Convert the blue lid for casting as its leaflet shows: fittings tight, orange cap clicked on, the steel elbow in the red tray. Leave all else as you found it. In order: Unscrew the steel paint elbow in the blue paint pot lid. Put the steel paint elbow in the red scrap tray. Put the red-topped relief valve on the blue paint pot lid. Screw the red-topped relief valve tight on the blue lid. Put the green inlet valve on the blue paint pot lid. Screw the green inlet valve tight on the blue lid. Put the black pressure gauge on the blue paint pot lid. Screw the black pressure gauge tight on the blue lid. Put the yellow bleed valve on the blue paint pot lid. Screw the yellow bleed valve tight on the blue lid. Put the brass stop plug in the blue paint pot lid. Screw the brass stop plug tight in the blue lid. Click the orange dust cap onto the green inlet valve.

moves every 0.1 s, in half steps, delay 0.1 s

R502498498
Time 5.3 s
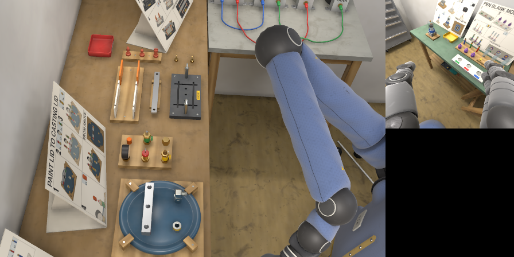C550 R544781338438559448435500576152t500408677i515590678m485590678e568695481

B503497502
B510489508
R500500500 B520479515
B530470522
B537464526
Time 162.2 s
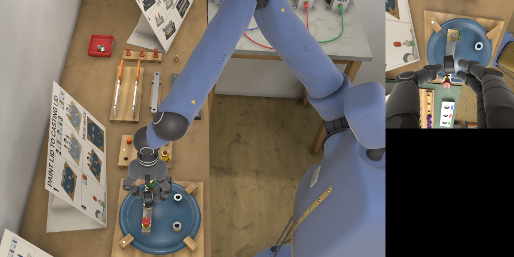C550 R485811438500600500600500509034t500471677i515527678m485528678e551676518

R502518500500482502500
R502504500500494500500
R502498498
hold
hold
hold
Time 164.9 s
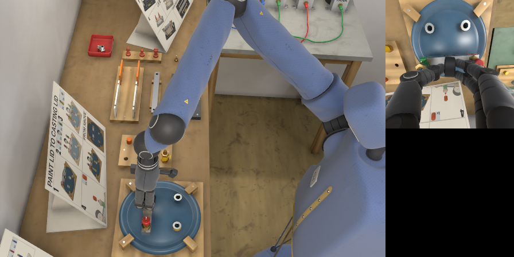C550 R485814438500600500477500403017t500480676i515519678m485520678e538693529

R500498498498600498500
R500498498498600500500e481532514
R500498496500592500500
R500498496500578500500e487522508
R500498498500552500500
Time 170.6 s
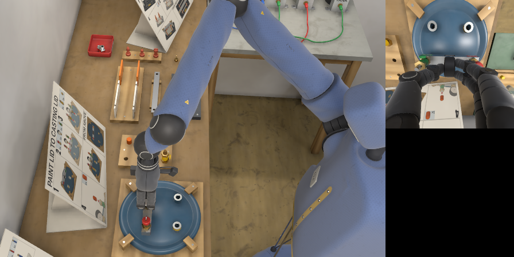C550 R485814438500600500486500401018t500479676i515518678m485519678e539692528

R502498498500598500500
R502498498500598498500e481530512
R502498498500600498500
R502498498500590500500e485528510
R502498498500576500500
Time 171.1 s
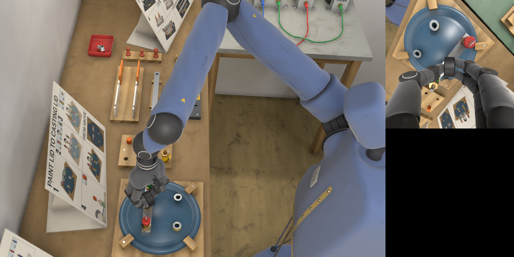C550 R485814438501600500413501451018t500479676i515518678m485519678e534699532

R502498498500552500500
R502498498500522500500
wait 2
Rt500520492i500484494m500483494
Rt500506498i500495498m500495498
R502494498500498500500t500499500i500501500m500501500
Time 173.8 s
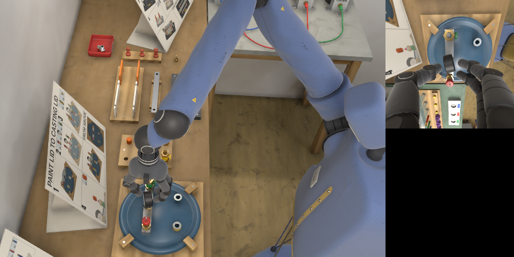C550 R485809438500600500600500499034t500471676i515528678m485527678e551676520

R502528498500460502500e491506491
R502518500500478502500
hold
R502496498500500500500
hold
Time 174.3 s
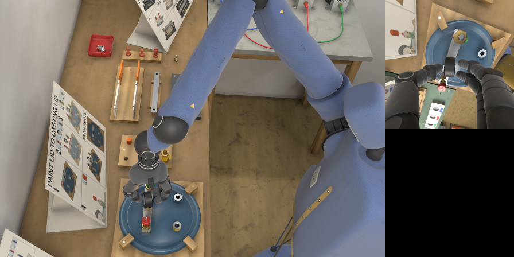C550 R485814438499600500597501524034t500471676i515528678m485527678e550676517

R502498496
hold
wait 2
Rt500505500i500494500m500495500
R502498498500502500500
Rm500495500
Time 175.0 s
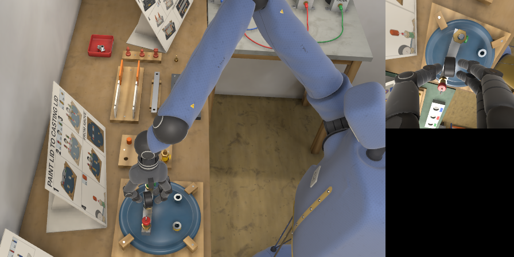C550 R485814438500600500597500524033t500472676i515527678m485526678e550676517

R502498498500502500500t500505500i500494500m500495500
Ri500494500m500495500
R502498498500502500500t500499500i500494500m500495500
Rt500505498i500495498m500496498
R502498498500508500500t500517493i500488495m500488495
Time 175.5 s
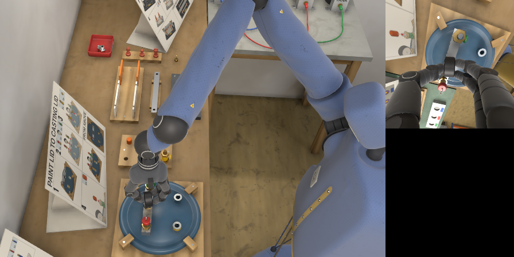C550 R485814438500600500598500522021t500476677i515520679m485520679e550676517

R500498498500544500500t500528488i500480491m500481492
R500498498500580500500t500529486i500479490m500478490e480524518
R502498498500598500500t500529486i500478490
R502498498502600500500m500477490
R502498498500600500500t500528487e476532519
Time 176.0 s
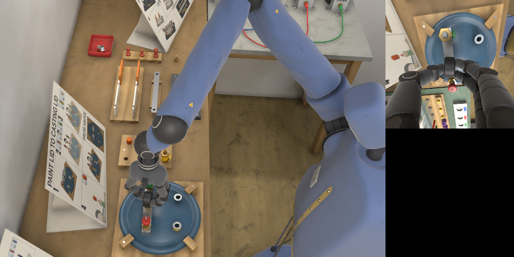C550 R485814438500600500596500472018t500479676i515518678m485519678e547680521

R502498498500602500500
R502498498500602500500e476532519
R502498498500600498500
R502498498500602500500e478532517
R502498498500600500500
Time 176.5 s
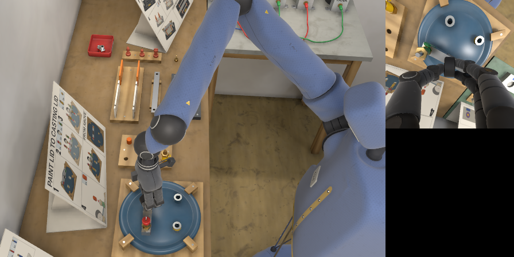C550 R485814438500600500533500406017t500479676i515518678m485519678e541689527

R502498498500600500500e479532514
R500498498500600498500
R502498498500602500500e481532512
R502498498500600500500
R502498498500600500500e481530512
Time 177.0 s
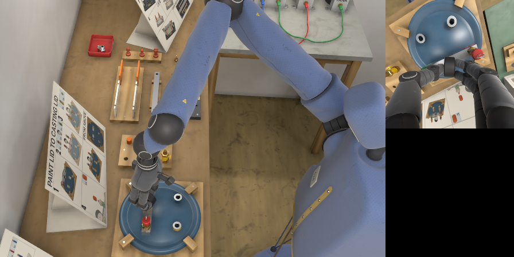C550 R485814438500600500443500418017t500479676i515518678m485519678e536697531

R500498498500590498500
R502498498500576500500e487524510
R502498498500552500500
hold
hold
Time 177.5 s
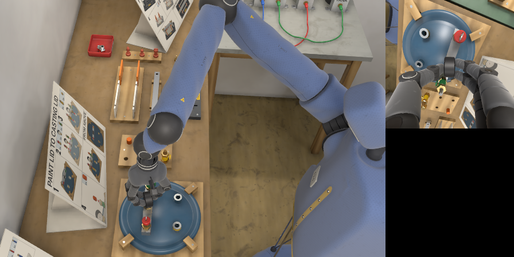C550 R485814438500600500402500478017t500479676i515518678m485519678e533703534

Rt500527488i500479491m500478491
Rt500513495i500490496m500489496
Rt500499500i500500501m500500501
R502494498t500498500i500502500m500502500
R502490498500496500500t500498500i500503500m500503500
R502476498500482500500t500497499i500503499m500503499
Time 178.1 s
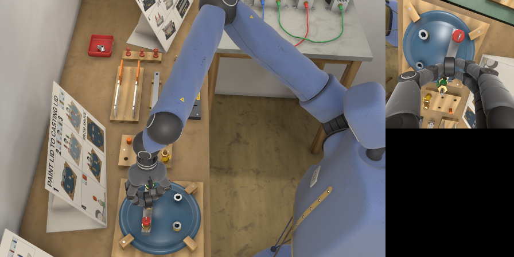C550 R485814438501600500402500479022t500476676i515520679m485521678e533703534

R502464498500466500500t500495500i500507500m500505500e518474496
R502470498500440500500t500495500m500505500e519468492
R502482496500416500500t500498501i500504500e517470488
R502490496500406502500e515474488
R502496498500402502500e515476488
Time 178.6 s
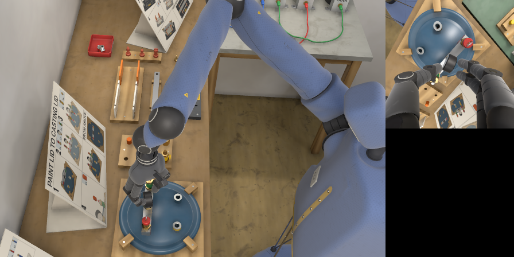C550 R485808438500600500426500433033t500471676i515527678m485527678e537696532

R502498498500400500500
R504498498502404500500e514476484
R504498498500404500500
R504496498500400500500t500499500e518474484
R502496498500400502500
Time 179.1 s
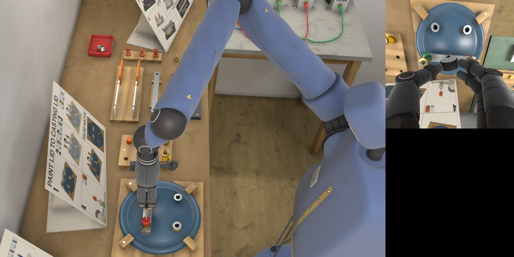C550 R485808438501600500509500400033t500472677i515527678m485527678e541689528

R502498498500398502500e520472480
R502498498500398500500
R504498498500398500500e518474480
R502498498500398502500
R502498500500400502500e520474478
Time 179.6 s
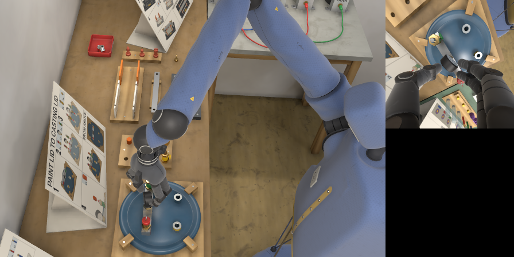C550 R485808438500600500587500450034t500471677i515527678m485527678e547680523

R502506500500412500500
R502518498500426500500
R500528498500444502500e496500484
R502528498500462502500e494504487
R504518498500478500500
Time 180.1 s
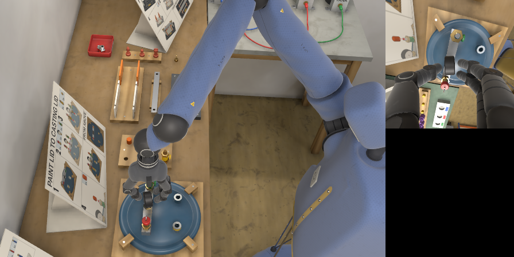C550 R485813438500600500598500518034t500471677i515527678m485527678e550676517

hold
hold
hold
hold
Rt500505500i500495500m500495500
R500498498500502500500
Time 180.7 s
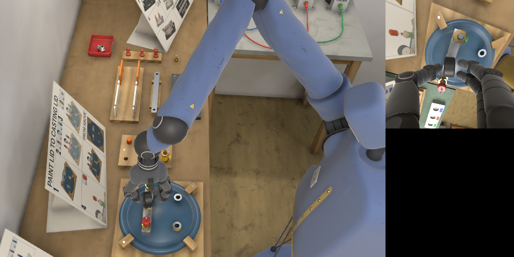C550 R485814438500600500597500524034t500471677i515527678m485527678e550676517

Rt500505500i500495500
R502498498500502502500t500505500i500495500m500495500
Rt500505500i500495500m500495500
R502496498500502500500t500502500i500495500m500495500
Rt500506498i500496499m500496499
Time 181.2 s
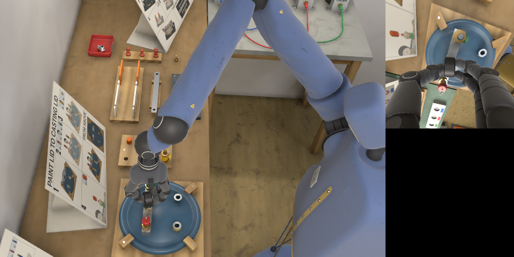C550 R485814438499600500597501522021t500477677i515521678m485521678e550676517

R502498498500508500500t500517493i500488495m500488495
R502498498500534500500t500527487i500480491m500480491
R502498498500558500500t500529485i500479490m500478490
R502496498500562500500t500529485i500479491m500477490e483518512
R502496498500550500500t500529486m500476490
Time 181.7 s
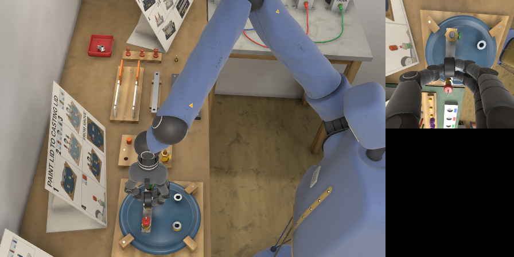C550 R485815438500600500600500493018t500479676i515518677m485521678e548679520

R502496498500530500500i500480492
hold
hold
Ri500482492m500473489
hold
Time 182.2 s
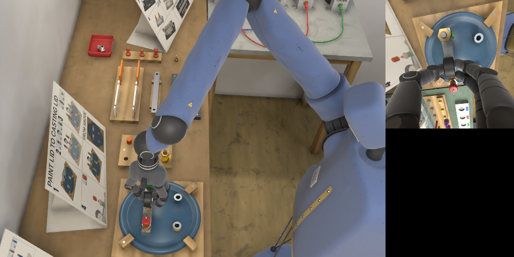C550 R485815438500600499598500478018t500479676i515517677m485523678e547680521

hold
Rt500515494i500491496m500486495
Rt500499500i500499500m500499500
Rt500499500i500501500m500501500
R502496498t500498500i500503500m500502500
Rt500497500i500504500m500503500
Rt500493500i500510500m500507500
Rt500493500
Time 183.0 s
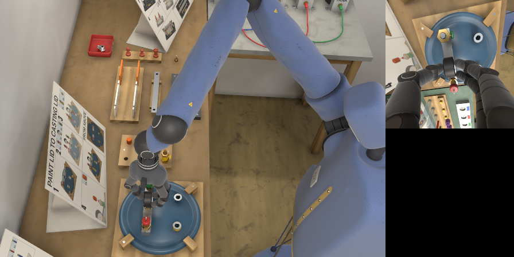C550 R485814438500600500597500476025t500475677i515520677m485526679e547680521

Rm500502500
Rt500499500i500503501
hold
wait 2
R502488498
R502474498
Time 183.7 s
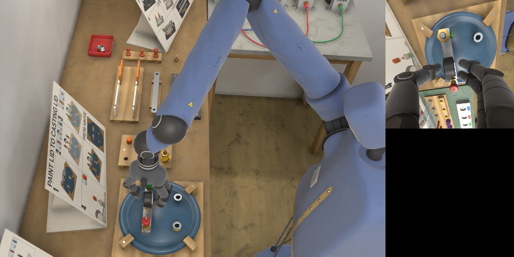C550 R485814438500600500597500475038t500469677i515529678m485530679e547680521

R505454509501486506500
R512438533500458516500e566450533
R521440558503430528500
R524462574506412536500
R523482578512406535500e584468581
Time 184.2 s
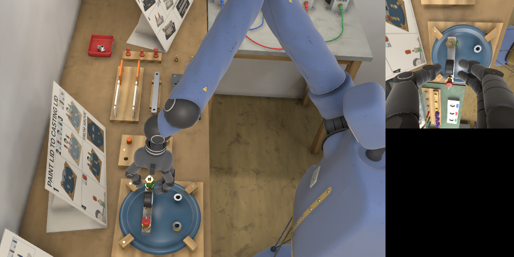C550 R487803445488599499599512505037t500469677i515529678m485530679e560670528

R519492578517408530500e576476570
R518494572521414526500e568484565
R518496566524418513500e553494556
R518498566528420503500e539498542
R515502565530422495500e528500531
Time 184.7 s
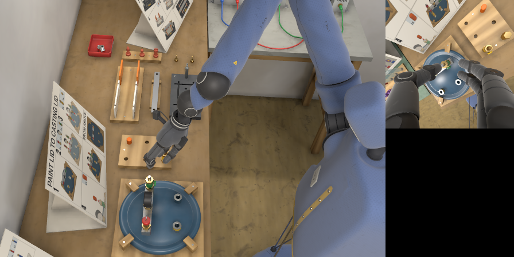C550 R492800466467594494557525578037t500470677i515529678m485530679e580664546

R513506561526424485500e516500518
R511510559526424479500e504498500
R510518553522422477500e493498489
R509528545518420480500e482500484
R509538541514418482500e473504479
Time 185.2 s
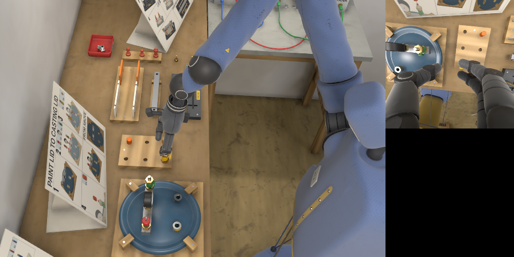C550 R495803483484599497490502599037t500470677i515529678m485530679e584663549

R508550535512414485500e465508478
R505560530509412487500e459514478
R504552520505428491500e461522496
R505536511501452494500e466532522
R505516506502474498500e479526525
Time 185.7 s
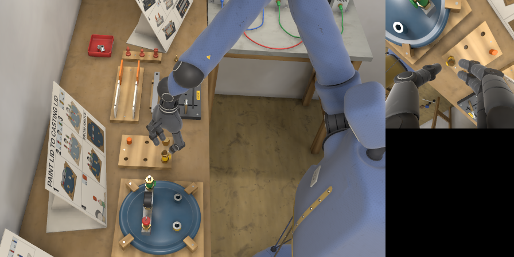C550 R497817492499600499424500565037t500470677i515529678m485530679e576666545

Re489512511
hold
hold
hold
hold
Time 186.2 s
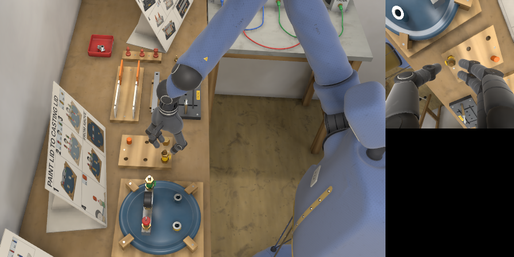C550 R498819493500600500417500555037t500470677i515529678m485530679e574669547

R502510498500496500500e487514511
R502522498500492500500e476528523
R500538500500492500500e462550540
R500548500500492500500e452566554
R500542500500494500500e459560547
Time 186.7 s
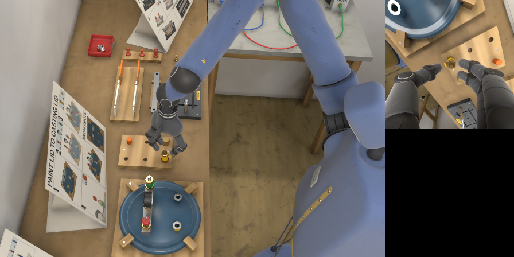C550 R497824493500600500414500552037t500470677i515529678m485530679e570674552

R502528498e471542529
R504512496e485522514
Re495510507
hold
hold
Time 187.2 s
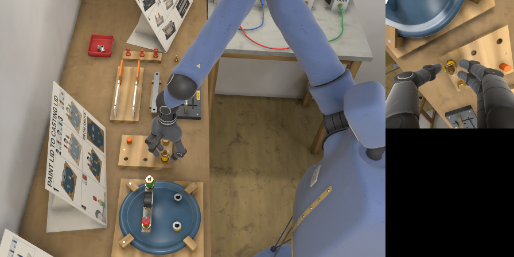C550 R497832493500600500413501549037t500470677i515529678m485530679e564683559

hold
Rt500505500i500494500m500494500
hold
Rt500505500i500494500m500494500
Rt500505500i500494499m500494499
Rt500505500i500494500m500494500
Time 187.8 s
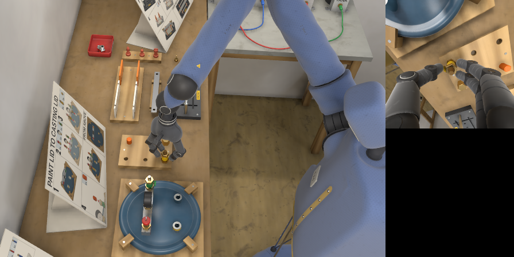C550 R497832493500600500413501550027t500474677i515524678m485524679e564683559

Rt500505500i500495500m500494500
Rt500505500i500495500m500498500
Rt500505498i500496498m500495498
Rt500515493i500488495m500487494
Rt500524488i500481491m500479491
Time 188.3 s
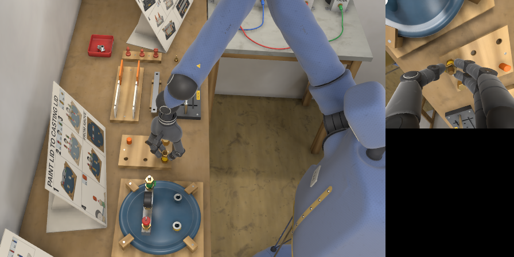C550 R497832493500600500413500550018t500479677i515519679m485521679e564683559

R500490498t500520491i500485494m500483493e499508510
R500476498e501516526
R502450498e507526544
R502422500e521514542
R504406485t500521491i500484494m500481493e530486513
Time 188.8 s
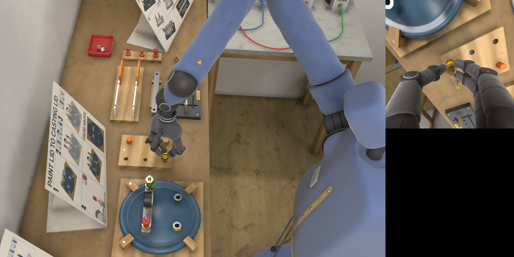C550 R497827493500600499413500550015t500481676i515517677m485519678e565686564

R510402461t500524489i500481493m500478492e526464479
R514424428t500527487i500479491m500476490e505464457
R517458399e479476442
R519490385e461488436
R523498381e456494432
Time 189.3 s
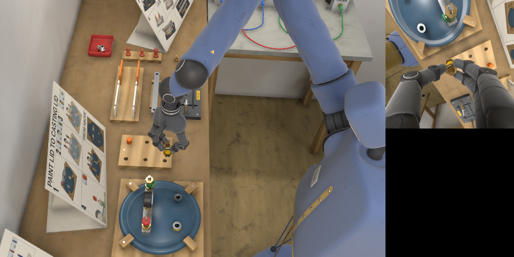C550 R500807480500600500413500549014t500481676i515516677m485519678e568679558

R525498380e458496432
R525498382e460498430
R525496382e462498428
R523496381e461500424
R523500385e463504424
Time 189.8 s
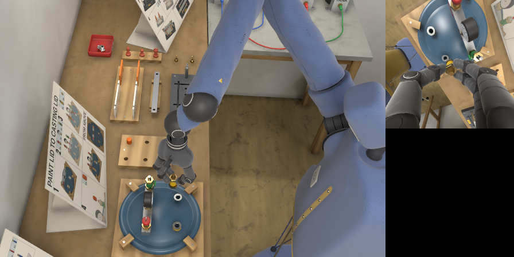C550 R505807449500600500413500550014t500481676i515516677m485519678e558676537

R522502393e466506427
R517508418e472510445
R509518455e475514471
R504520485e481516494
R502510498
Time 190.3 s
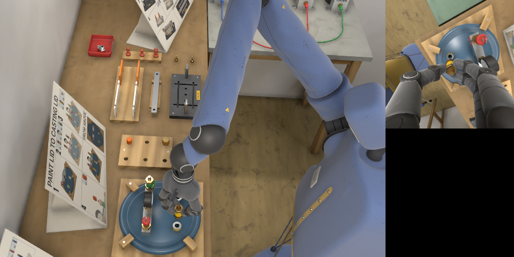C550 R510809425500600501413500550014t500481676i515516677m485519678e550677519

hold
hold
hold
hold
hold
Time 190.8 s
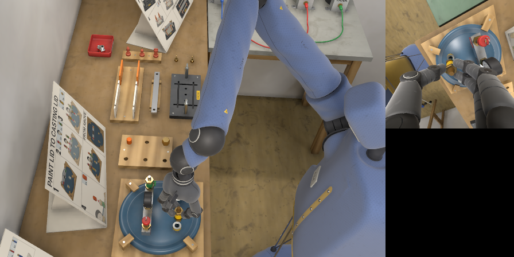C550 R510811425500600500413500549014t500481676i515516677m485519678e549678519

hold
R500514496
R500532496
R500542496
R500538496
R502528496
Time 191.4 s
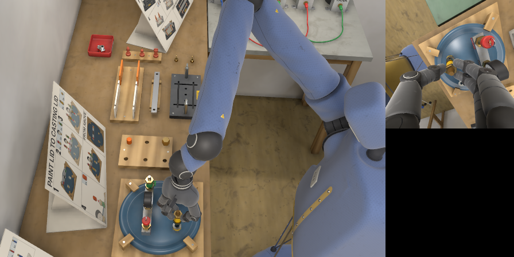C550 R509817424500600500413501549014t500481676i515516677m485519678e545681518

R504516496
R504506496
hold
hold
hold
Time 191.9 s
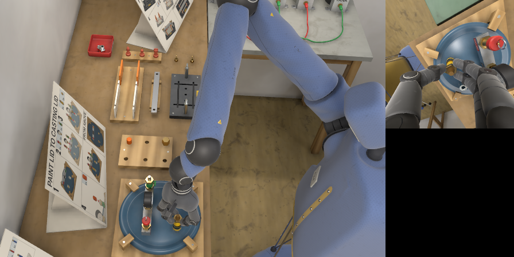C550 R509822424500600500413500550014t500481676i515516677m485519678e543683517

hold
R500500496500542500500e491512505
R500500496500582500500
R498500496500596500500
R498500496498598500500e480530516
R498500498498598500500
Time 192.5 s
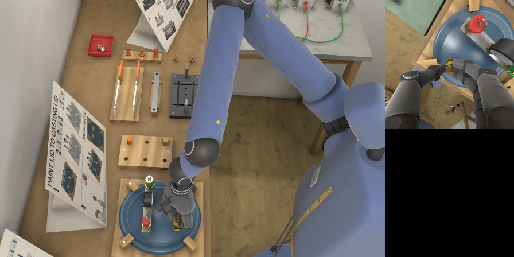C550 R509822424500600500453500588014t500481676i515516677m485519678e540687519

R500500498500598500500
R500500498500598500500t500526487i500481492e479528514
R500500498500600500500
R500500498498598500500e484528516
R500500498498598500500
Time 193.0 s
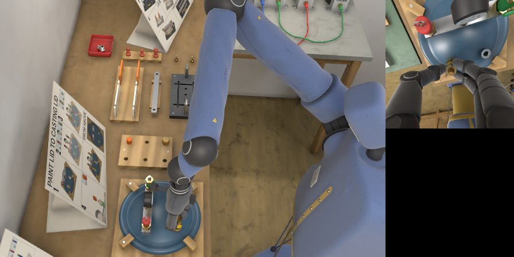C550 R508822424500600500542500591014t500481675i515516677m485519678e535694523

R502500500500598500500
R502500500500598500500e483528514
R502500498500598500500
R502500500500598500500e485526514
R502500498500598500500
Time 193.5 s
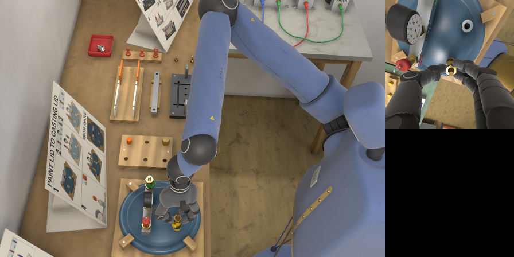C550 R508822425500600500597500523014t500481675i515515677m485519678e532700527

R502498498500600502500
R504498498500598502500e489524509
R504500498500598500500
R502498498500598500500e489522507
R502498496500598500500
